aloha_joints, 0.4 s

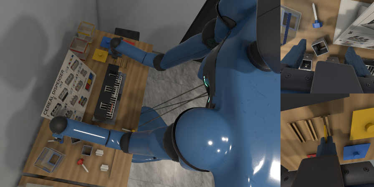R joints 8 15 65 -11 -76 -109, 528 -317 81, 6 -20 -98, 97 24 1, 3. L joints 12 12 90 0 -92 0, 536 310 190, 17 3 -99, 20 -98 0, 94. Torso joints 805. Base. Camera 249 336 1179, -1 -39 -92, -90 -40 18
[0.206, 0.201, 1.576, 0.002, -1.608, -0.001, 1.00, 0.132, 0.267, 1.138, -0.194, -1.325, -1.903, 0.03, 0.805, 0.000, 0.000, 0.000]

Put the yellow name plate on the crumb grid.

[0.206, 0.202, 1.575, 0.002, -1.607, -0.001, 1.00, 0.037, 0.143, 1.596, -0.196, -1.676, -1.874, 0.00, 0.805, 0.000, 0.000, 0.000]
